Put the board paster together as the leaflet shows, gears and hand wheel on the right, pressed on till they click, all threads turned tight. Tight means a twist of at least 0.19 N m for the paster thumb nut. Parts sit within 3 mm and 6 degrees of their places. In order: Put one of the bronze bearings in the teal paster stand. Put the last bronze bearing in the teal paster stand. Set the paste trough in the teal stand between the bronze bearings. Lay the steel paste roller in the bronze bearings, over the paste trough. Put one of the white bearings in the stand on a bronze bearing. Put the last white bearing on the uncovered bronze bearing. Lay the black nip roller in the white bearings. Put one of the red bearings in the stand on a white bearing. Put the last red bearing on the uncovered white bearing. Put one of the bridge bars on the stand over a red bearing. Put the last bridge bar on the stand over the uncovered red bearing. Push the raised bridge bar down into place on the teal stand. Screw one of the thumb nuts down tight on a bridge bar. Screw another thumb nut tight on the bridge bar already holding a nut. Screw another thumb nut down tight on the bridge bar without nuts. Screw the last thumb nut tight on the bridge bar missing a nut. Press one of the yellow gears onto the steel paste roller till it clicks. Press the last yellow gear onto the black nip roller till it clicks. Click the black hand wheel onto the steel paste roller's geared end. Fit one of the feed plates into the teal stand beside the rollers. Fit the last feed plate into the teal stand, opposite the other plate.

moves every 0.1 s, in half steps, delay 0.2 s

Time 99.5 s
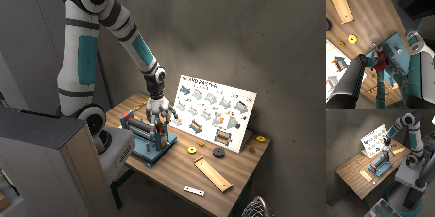C534 R482665461499600498422501562020t500481646i589471645m510514646r490514646l411471645e448518417

R500532498
R500522498
hold
R500502498
hold
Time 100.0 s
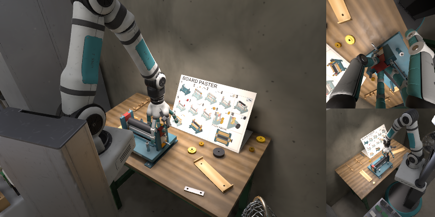C534 R482671461499600497422501562020t500481646i589471645m510514646r490514646l411471645e451521422

R500500498m499491496r502491496
Rt500509496m499493497r501493497
R500500498500502500500t500503499m500498499r500498499
Rt500499500m500501500r500501500
hold
R500498498t500499499m501501500r499501500
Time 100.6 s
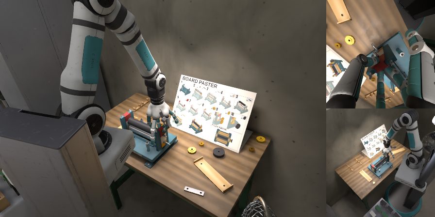C534 R482672461499600498422501563022t500480647i589471645m510514646r490515646l411471645e452521422

R500488498
R500476498t500497500i502499499m503503500r497503500l498499499
R500472498t500493500i509497495m505506500r495506500l491497495
R500478498t500494500i513496493l484495491
R500488498t500497500i517494489l484495490
Ri514495490l486495490
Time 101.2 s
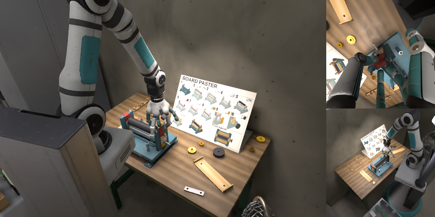C534 R482667461499600498422501563033t500474647i594470642m514519646r486519646l406470642e449519419

Ri509497493l491497493
Ri506498495m500501500l495498495
Rl498499498
Rt500491503m505508503r495507503l498499498
Rt500471506m517524506r483524506l497499498
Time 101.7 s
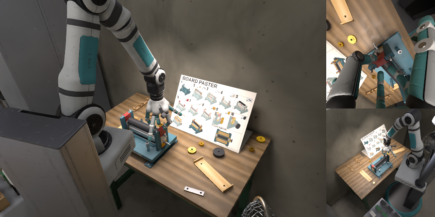C534 R482666461499600498422501563038t500473647i611464631m516522646r484522647l389464631e449518418

Rt500454503m527537503r473537503
Rt500448497i501500499m529539498r469542497
Rt500466494m522530494r478530494
Rt500483495
hold
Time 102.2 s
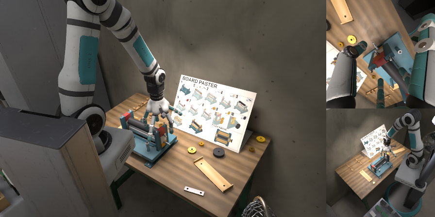C534 R482666461499600498422501563140t500419650i612464629m544561651r455562651l388463629e449518418

hold
hold
hold
R505476494500502500500t500505500m499498500r501499500
R512456487500508500500t500508500m497495500r503496500
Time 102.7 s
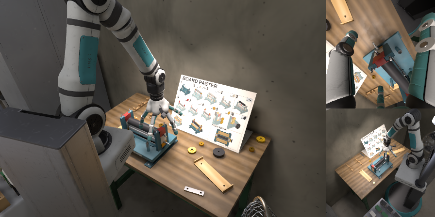C534 R482666461499600498422501563158t500410646i613463629m552572647r447572647l388463629e449518418

R531464471500522500500t500510500m495493500r505493500
R553484456500534500500t500510500m494492500r506492500
R566498449500542498500t500508500m494492500r506492500
R569506446500544498500t500506500m494492500r506492500
R565510443500544498500t500505500m494492500r506491500
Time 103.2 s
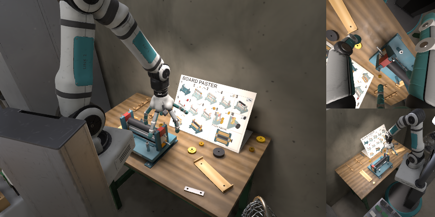C534 R491660454499600498436501577140t500423647i613463629m546563647r454564647l388463629e448517411

R561514443500544498500t500505500m493491500r507491500
R553522438498544498500t500506500m493491500r507491500
R544528433498544498500t500507500m493491500r507491500
R534534431500542498500t500508500m493491500r506491500
R524540430500542498500t500508500m493491500r506491500
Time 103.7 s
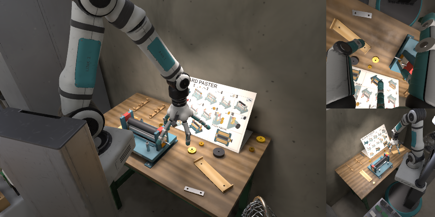C534 R506664439499600499470501595116t500431647i613463629m537552647r462552647l388463629e456518409

R514546431500540498500t500508500m493490500r507491500
R508548430500536498500t500508500m493490497r507490498
R504550430500534498500t500508500m493490493r507490494
R504550432498534498500t500509500m494491490r507490490
R504550432498534500500t500510499m494491489r506491488
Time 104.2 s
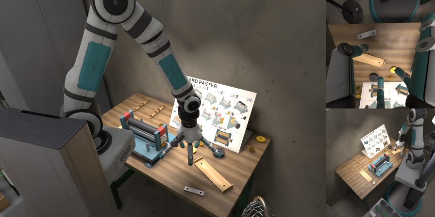C534 R513677418499600500512500599081t500445647i613463629m526536645r473536646l388463629e471524404

R503552436500534500500t500511495m494492492r506492491
R504562450500526498500t500511492m494492496r506492496
R502568468500516498500t500511489m495493499r506493499
R500554486t500510491r503497500
R498534496498502500500t500510494r502497500
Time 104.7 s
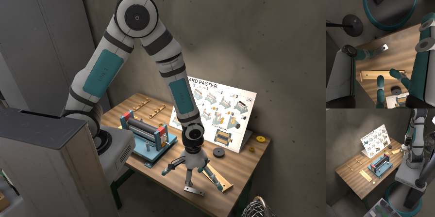C534 R514693402500600501540500592047t500462640i613463629m516522633r483522633l388463629e487535398

R498518500t500509498
R498508500t500507499
Rt500498500i498500502m497496497r503496497l501501501
Rt500502500i500500501m500499500r500500499l499500500
Rt500502500m500501500
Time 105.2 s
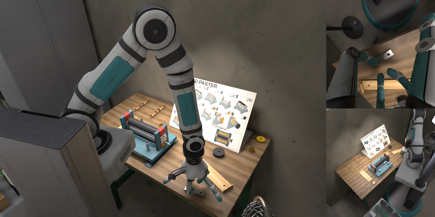C534 R514701401500600500542500591031t500476633i613463629m514519633r486519633l388463629e491539399

Rm501502501r499502501
R498502500
R500516500
R500532502
R500540502
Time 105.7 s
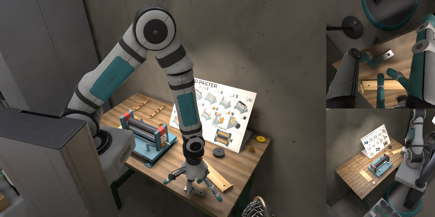C534 R514701401500600500542500591030t500477633i612464630m513519632r487519632l387463629e493540399

R500540500i502499498
R500530500
R500520500
hold
hold
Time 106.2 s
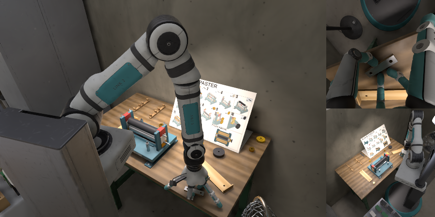C534 R515711401500600500542500591030t500477633i613463629m513519632r487519632l387463629e499548400

R498502500
hold
Rt500501501m500499501r500499501
Rt500504501m498496501r502496501
hold
Rt500504500m497496500r503496500
Rt500499500m497496500r503496500
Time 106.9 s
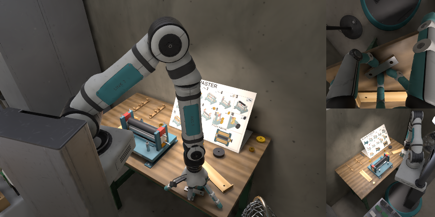C534 R515711401500600500542500591025t500480633i613463629m512517632r488517632l387463629e499548400

Rt500500499i499500500m499500500r501500500
Rt500502499i499501501m499499499r501499499l502500502
Rt500505497i496502504m499498498r501498498l505502505
R496500500t500506497i494502505m498497498r502497498l506502505
R496486500l507502506
R496466502i494502505l506502505
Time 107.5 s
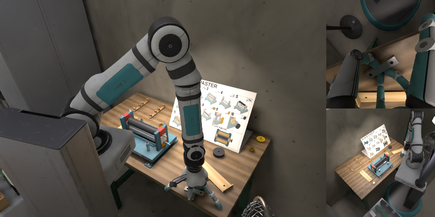C534 R515712401500600500542500591020t500481632i611464631m510514632r490514632l390464631e499548400

R490442515500492500500i494502505m498495497r502496497l506502505
R482424532500478500500i494502504r502495497l506502505
R467420557500462500500i494502504
R455424579500450500500i494502504
R449428589500444500500i493502504
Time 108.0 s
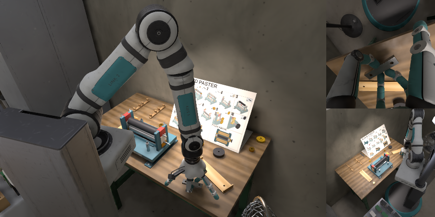C534 R512698406500600500531500595020t500482632i601467639m510515632r490515632l399467639e486534404

R449428589502442500500
R450428587502442502500
R450428587502442502500i496501502m499495497r501495497
R451428589502442502500i496501502
R451426589500442502500
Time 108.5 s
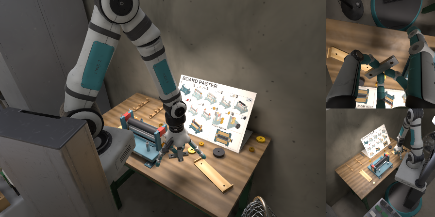C534 R498678431500600500478500597020t500482632i593470643m510515632r490515632l400468640e461521412

R451426589500442500500
R454434585502444500500
R459466574502452502500
R469502557502462502500
R486524533502478502500
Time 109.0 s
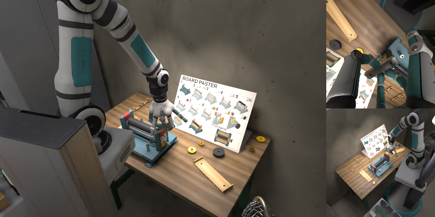C534 R485659454501600499430501572020t500482632i590471645m510514632r490515632l400468640e444515410

R497528510
R502520498
R502510496
hold
hold
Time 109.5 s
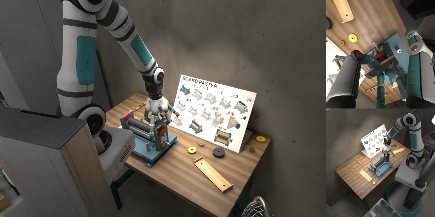C534 R482665461500600500421500562020t500482632i590471645m510514632r490515632l400468640e447517416

hold
R502504498503500506500
R504510496505500511500t500504498i499501500m500494497r500494497
R504512496505500507500
R502512498
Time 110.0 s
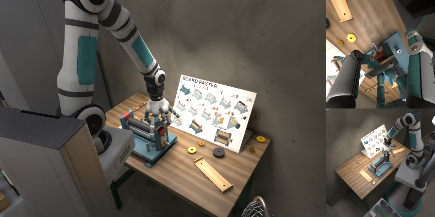C534 R482667460496600502421496562020t500482632i589471645m510514632r490514632l400468640e449518417

R500510496
hold
hold
R500512498
R498522498m500497499
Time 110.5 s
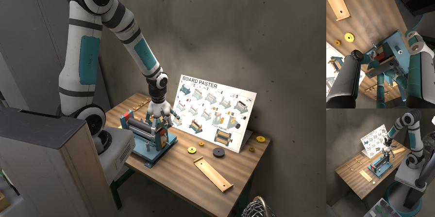C534 R482668460495600503421494562019t500482632i589471645m510513631r490514632l400468640e450519418

R498516498
hold
R500504496
hold
hold
hold
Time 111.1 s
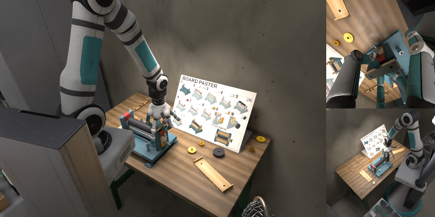C534 R482671461495600503421494562018t500482632i589471645m510513631r490513630l400468640e452520420

R500504498t500505498m500497499r499496500
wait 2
Rt500503498m500498499r499497500
Rt500501500m500499500r500499500
Rt500499500m500501500r500499500
Rr499500500
Rt500499500m501501500
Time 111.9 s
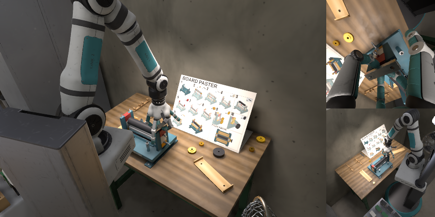C534 R482671461495600503421494562019t500482632i589471645m511512631r490514631l400468640e452520420

R500494498t500498500m501502500r499501500
R500476498t500496500i502499499m503503500r497502500l499500499
R500454504t500493500i509497495m504507500r494506500l495498496
R496446536500504502500t500492500i513496493m505508501r494508501l492497494
R494450572502508504500i517494490m504507501r496506501l491497493
